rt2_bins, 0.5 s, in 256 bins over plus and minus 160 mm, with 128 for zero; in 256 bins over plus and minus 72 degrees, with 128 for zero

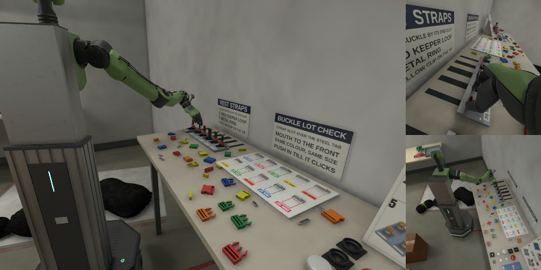R 373 -654 82, 12 -36 -92, -94 -34 2, 20, tips 15 23 124, 15 71 126, 6 44 66, -10 42 59. Base. Camera -926 -483 439, 94 -14 -32, -14 -99 1

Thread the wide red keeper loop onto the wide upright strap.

0 131 132 162 127 131 131 200 128 128 128 128 128 128 128 128 131 128 127 131 128 128 128
